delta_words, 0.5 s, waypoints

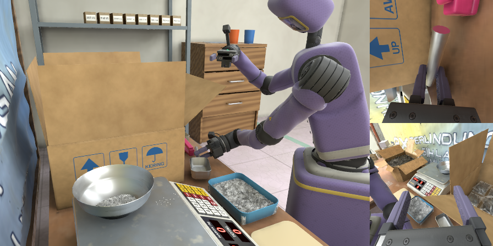R 135 88 978, -34 7 -94, -94 -1 34, 68. L 59 452 944, -91 35 -24, 35 93 4, 15. Camera 490, 1 32 95, 100 -2 0

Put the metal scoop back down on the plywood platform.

R right 0 L right 1 down 3 away 1 tipaway 0 open 14
